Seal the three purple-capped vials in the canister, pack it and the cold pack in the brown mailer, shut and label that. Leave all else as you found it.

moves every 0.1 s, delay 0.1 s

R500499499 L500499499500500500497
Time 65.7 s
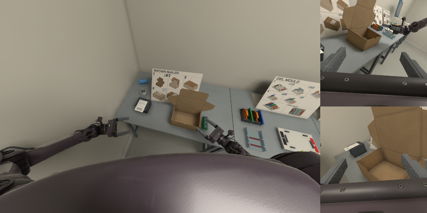C558 R573671324434507575575520563110e612598225 L450667320597507523524470408110e386591252

L507498503
L519497509500500500488
L531496515
L538494520500500500470
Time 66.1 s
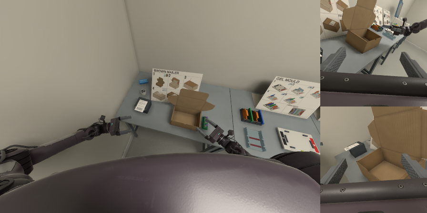C558 R573671324434507575575520563110e612597225 L458666324597507523524470408098e388593255

L528489515
L507486503
L494488496
L495494496
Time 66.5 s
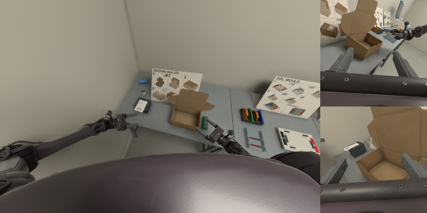C558 R573671324434507575575521563110e612597225 L463661327597507523524470408080e387591256

hold
hold
hold
B504497495
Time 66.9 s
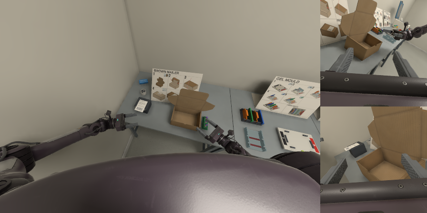C558 R573671324434507575575520563110e612597225 L463661327597507523524470408080e387591256

B514489484
B525479470
B535471458
B540467451
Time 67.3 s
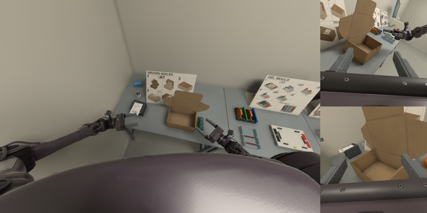C558 R574671325434507575575520563110e614598228 L465661328597506524524470408080e389592259

B540467451
B535471458
B526478469
B514488483
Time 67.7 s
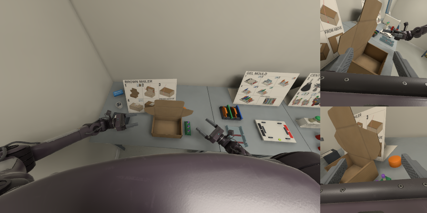C558 R572672322434507575574521563110e610597222 L463661325597507523524470408080e385591253

hold
hold
hold
hold
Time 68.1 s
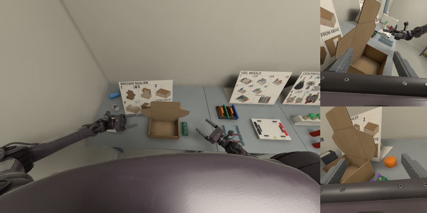C558 R573671324434507575575520564110e613597226 L463661327597507523524470408080e388591257

hold
hold
hold
hold
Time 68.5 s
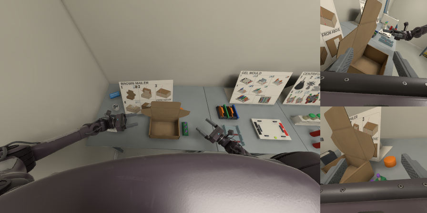C558 R572672324434507575575521563110e611597225 L463661327597507523524470408080e387591256

hold
hold
R500502500 L500502500
R500509500e500509501 L501508500e501509501
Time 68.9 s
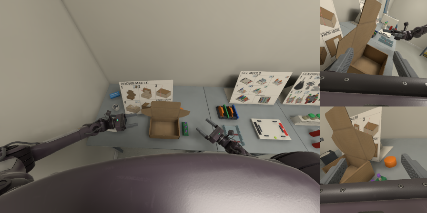C558 R573672324434507575575520563110e612598226 L464661327597507523524470408080e388592257

R500516500e500517500 L501516500e500517501
R500522499e499522501 L500522499e501522501
R500524498e498524503 L499524498e503524502
R499522498e499522502 L500522498e502522501
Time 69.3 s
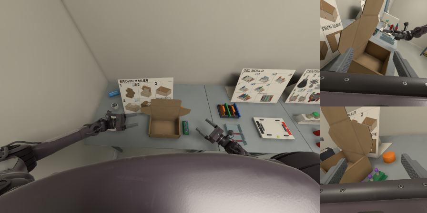C558 R573673324434507575575520564110e611598226 L463662327597507523524470408080e388592257

R499520499e500520501 L500519499e501521501
R500517499e501519500 L500517499e500519500
R500511499e503515497 L500512499e497515499
R500503499
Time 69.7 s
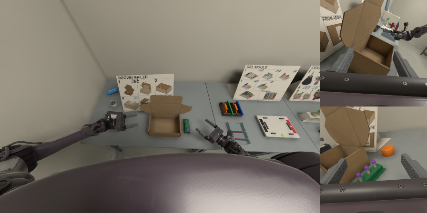C558 R573672324434507575575520563110e612598225 L464661327597507523524470408080e387592256

hold
L499499499
hold
hold
L485498502500494503500
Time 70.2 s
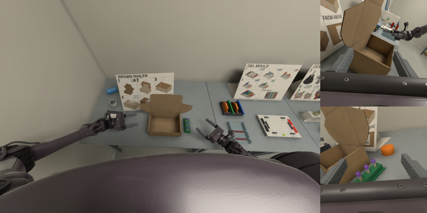C558 R573671324434507575575520563110e612597225 L464661327597507523524470408080e387591256

L469495506500487507500
L455493509499481511500
L446493513498477513500
L442494517497474514500
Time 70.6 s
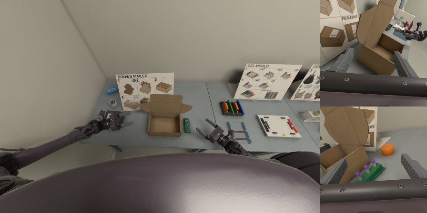C558 R573671324434507575575520563110e612597225 L448659331588520544548474416080e378582245

L443497520495473514500
L447500523493473514500
L451503525491472514500
L456506526490472513500
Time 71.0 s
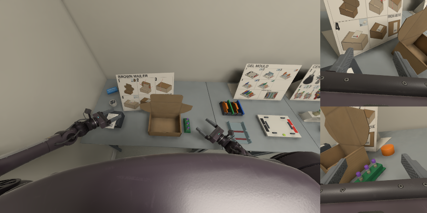C558 R573671324434507575575520563110e612597226 L424658341557541571582482446080e374573238

L459509528489472511500
L465514531487473509500
L470517533485473508500
L477520536484472506500
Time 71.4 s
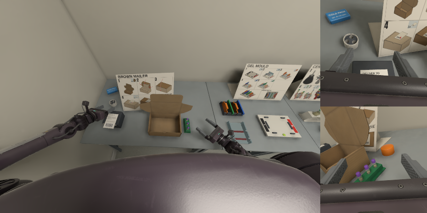C558 R573671324434507575575520563110e612597226 L407663354517561577599490487080e376577244

L482523538483472505500
L489526540483473502500
L495526539485475500500
L501522531488481499500
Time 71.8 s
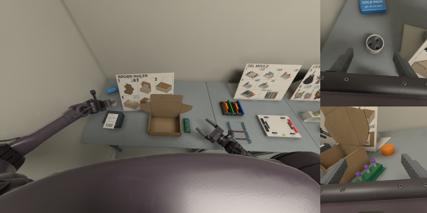C558 R573671324434507575575520563110e612597225 L399674371484579560595496530080e391590265

L504515520491487499500
L503508508495493500500
L501501501
hold
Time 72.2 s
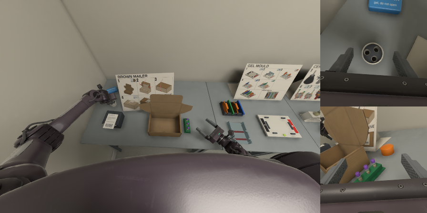C558 R573671323434507575575521563110e612597224 L399680379475585547589500546080e400593274

hold
L498507504
L496515507
L497520505
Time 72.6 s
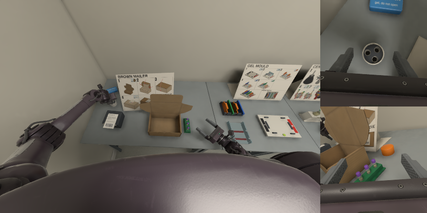C558 R573671324434507575575520563110e612597225 L399682380476585547589500546080e404594277

L499521501
L500519498
L500516498
L500509498
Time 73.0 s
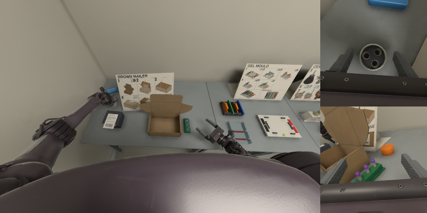C558 R573671323434507575575520563110e612597225 L398691381476585547589500546080e410596280

hold
hold
L500499498500500500469
hold
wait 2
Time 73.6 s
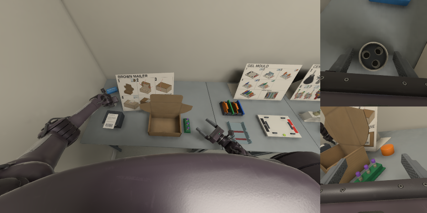C558 R573671324434507575575520563110e612597225 L398693381475585547589500546080e411596281

hold
hold
hold
hold
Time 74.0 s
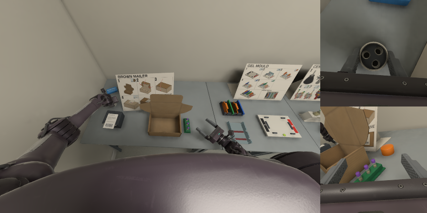C558 R573671324434507575575520563110e612597225 L398693381476585547589500546052e411596281

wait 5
L500498498
hold
hold
hold
L499484499
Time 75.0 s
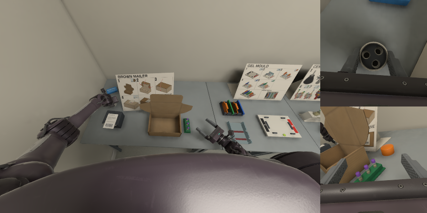C558 R573671324434507575575520563110e612597225 L398693381476585547589500546052e410596280

L500469499500502500500
L504462495500511499500
L511462490500522499500
L519465480500529500500
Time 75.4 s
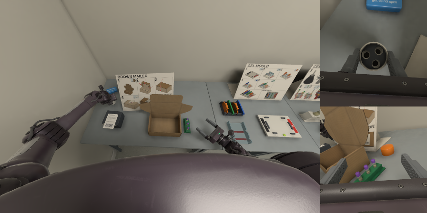C558 R573671323434507575574520563110e612597225 L400680380482585550594500535052e397591273

L529471470500533500500
L537479461500533500500
L541485456500531499500
L542490454499530499500
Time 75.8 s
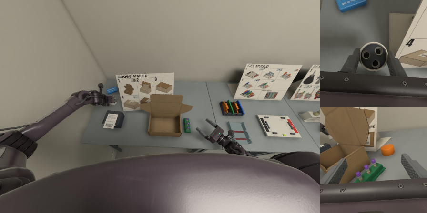C558 R573671324434507575575520564110e612597225 L414668366506585553599501488052e384583260

L543495452499528500500
L543500452500527500500
L542506452500526499500
L541509453500525499500
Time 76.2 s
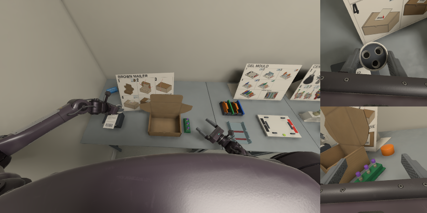C558 R573671324434507575575520563110e612597225 L430667348524585547588501452052e379579254

L540514452500525499500
L538518455500525500500
L534521459500523500500
L527519468500519499500
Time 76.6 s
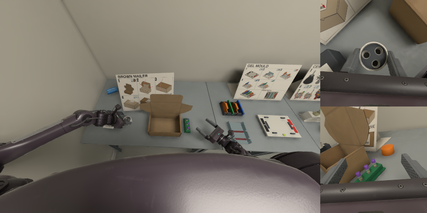C558 R573671324434507575575520563110e612597225 L449674326542585532560501420052e379581251

L518515477500513499500
L508508488500507500500
L502502496
hold
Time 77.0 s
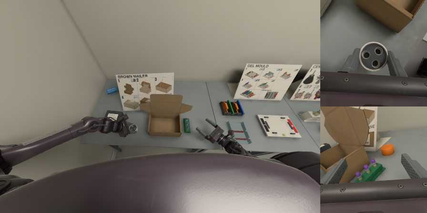C558 R573671324434507575575520563110e612597225 L456680317547585524545500411052e380583252

hold
hold
hold
L499499500
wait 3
L500512499
L500523499
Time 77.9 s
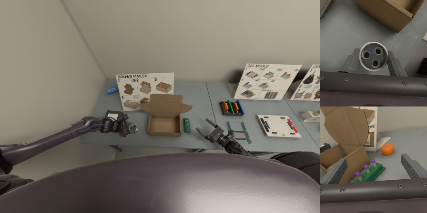C558 R573671324434507575575520563110e612597225 L456680318547585525546500411052e381584252

L500524499
L499519499
L500514499
L500511498500500500527
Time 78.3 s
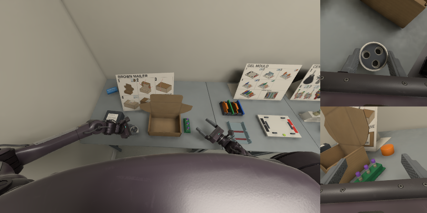C558 R573671324434507575575520563110e612597225 L456690318547585524546500411052e384588253

L500506498
L499502499
hold
hold
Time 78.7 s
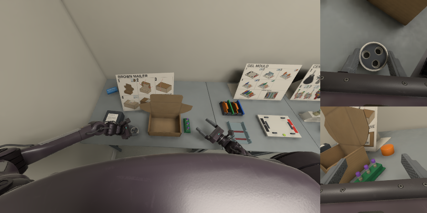C558 R573671324434507575575520563110e612597225 L456693318547585524546500411065e385589253

L500499499
hold
hold
R491502500494506492481 L500486499
